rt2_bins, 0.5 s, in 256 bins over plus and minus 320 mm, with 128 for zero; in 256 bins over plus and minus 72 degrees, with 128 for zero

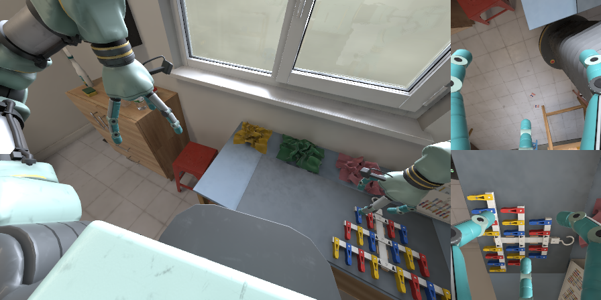R 411 -386 189, 0 0 -100, 75 -67 0, 90, tips 0 -53 147, 46 26 147, -46 26 147. L 340 299 419, 0 0 -100, 0 -100 0, 142, tips 0 82 147, 71 -41 147, -71 -41 147. Base. Camera 99 21 675, 62 18 -76, 28 -96 0

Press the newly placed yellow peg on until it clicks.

1 128 128 128 128 128 128 93 128 128 128 128 128 128 128 128 128 128 128 128 128 128 128 0 128 128 128 128 128 128 128 128 128 128 128 128
